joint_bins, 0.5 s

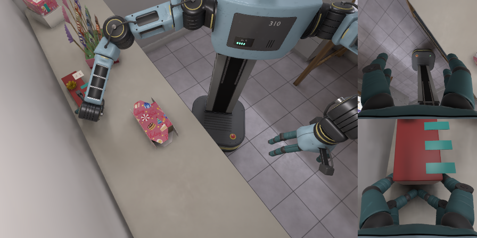R joints 72 74 -100 65 -116 88 43, 338 -678 880, -43 -47 -77, -72 70 -3, 73, tips 18 -44 130, 19 45 131, -19 7 125, -19 -7 125. L joints 106 30 -90 84 -77 99 -35, 509 113 1120, 0 0 -100, 0 -100 0, 112, tips 19 66 131, 19 -66 131, -19 -66 131, -19 66 131. Torso joints 730. Base. Camera 718 -192 1680, -43 -8 -90, -14 99 -2

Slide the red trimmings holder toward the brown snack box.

130 90 135 124 131 152 154 132 128 128 128 128 128 128 128 128 128 128 128 128 128 128 128 128 128 128 128 255 128 128 128 128 128 128 128 128 128 128 128 128 128 128 128 128
